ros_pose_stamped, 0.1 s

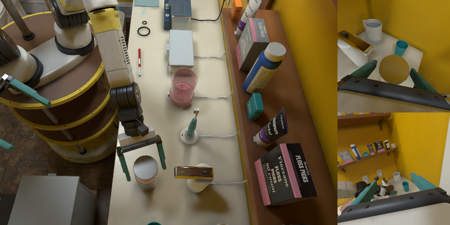R 552 -202 449, 91 32 -25, 33 -95 -2, 110. L 761 -43 168, 64 -30 -71, -43 -90 0, 110. Camera 917 -149 939, -30 36 -88, 70 71 5
right_pose: {position: {x: 0.5518, y: -0.2018, z: 0.4491}, orientation: {x: -0.782, y: -0.125, z: -0.601, w: 0.109}}
right_gripper: {position: 0.1100}
left_pose: {position: {x: 0.7606, y: -0.0426, z: 0.1679}, orientation: {x: 0.901, y: -0.206, z: 0.373, w: 0.084}}
left_gripper: {position: 0.1100}

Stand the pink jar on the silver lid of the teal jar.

right_pose: {position: {x: 0.5515, y: -0.2018, z: 0.4492}, orientation: {x: -0.782, y: -0.125, z: -0.601, w: 0.108}}
left_pose: {position: {x: 0.7441, y: -0.0340, z: 0.1950}, orientation: {x: 0.901, y: -0.205, z: 0.372, w: 0.084}}
